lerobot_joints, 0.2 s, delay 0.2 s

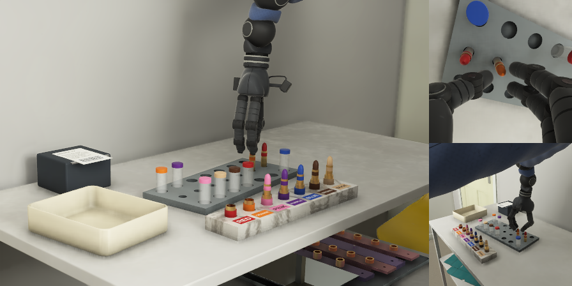R joints 115 37 -124 103 -60 20 55, 779 -190 78, -3 16 -99, -18 97 16, 20, tips 0 -22 176, 15 21 178, -15 21 178. Torso joints 571. Camera 67 1276 472, 47 -85 -24, -87 -49 2
{"j1.pos": 115.0, "j2.pos": 36.6, "j3.pos": -123.8, "j4.pos": 102.6, "j5.pos": -60.1, "j6.pos": 20.4, "j7.pos": 55.1, "grip.pos": 13, "thumb_x.pos": 0.0, "thumb_y.pos": -21.6, "thumb_z.pos": 176.1, "index_x.pos": 15.2, "index_y.pos": 20.8, "index_z.pos": 178.2, "middle_x.pos": -15.2, "middle_y.pos": 20.5, "middle_z.pos": 178.0, "t1.pos": 571.1}

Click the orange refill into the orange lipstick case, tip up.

{"j1.pos": 113.4, "j2.pos": 36.6, "j3.pos": -123.9, "j4.pos": 102.5, "j5.pos": -59.3, "j6.pos": 18.8, "j7.pos": 54.9, "grip.pos": 13, "thumb_x.pos": 0.0, "thumb_y.pos": -21.9, "thumb_z.pos": 176.2, "index_x.pos": 15.2, "index_y.pos": 20.7, "index_z.pos": 178.3, "middle_x.pos": -15.2, "middle_y.pos": 20.7, "middle_z.pos": 177.9, "t1.pos": 571.1}
